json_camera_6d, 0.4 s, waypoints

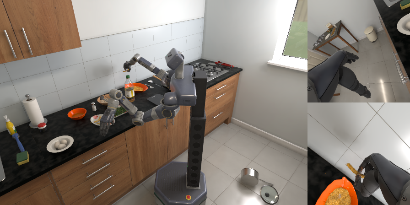R -287 -331 2101, -14 76 64, -72 -52 46, 0, tips 17 35 106, 19 54 108, 7 44 64, -10 42 57, -21 41 52. L -310 173 1321, 3 86 52, 48 -47 74, 96, tips 15 12 123, 21 -106 124, 4 -106 125, -13 -107 122, -28 -104 102. Base. Camera 982, -4 -87 -50
{"right": {"position": [-0.287, -0.331, 2.101], "rotation": [-0.677, 0.398, -0.619, -0.723, -0.518, 0.457], "gripper": 0.000, "thumb": [0.017, 0.035, 0.106], "index": [0.019, 0.054, 0.108], "middle": [0.007, 0.044, 0.064], "ring": [-0.010, 0.042, 0.057], "little": [-0.021, 0.041, 0.052]}, "left": {"position": [-0.310, 0.173, 1.321], "rotation": [-0.876, -0.228, 0.426, 0.482, -0.465, 0.742], "gripper": 0.096, "thumb": [0.015, 0.012, 0.123], "index": [0.021, -0.106, 0.124], "middle": [0.004, -0.106, 0.125], "ring": [-0.013, -0.107, 0.122], "little": [-0.028, -0.104, 0.102]}, "base": [0.000, 0.000, 0.000]}

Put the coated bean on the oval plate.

{"right": {"position": [-0.365, -0.356, 1.981], "rotation": [-0.611, 0.388, -0.690, -0.663, -0.727, 0.179], "gripper": 0.000, "thumb": [0.018, 0.039, 0.104], "index": [0.019, 0.051, 0.106], "middle": [0.007, 0.045, 0.064], "ring": [-0.011, 0.042, 0.057], "little": [-0.021, 0.041, 0.052]}, "left": {"position": [-0.310, 0.173, 1.321], "rotation": [-0.876, -0.229, 0.425, 0.482, -0.466, 0.742], "gripper": 0.096, "thumb": [0.015, 0.012, 0.123], "index": [0.021, -0.106, 0.124], "middle": [0.004, -0.106, 0.125], "ring": [-0.013, -0.107, 0.122], "little": [-0.028, -0.104, 0.102]}, "base": [0.000, 0.000, 0.000]}
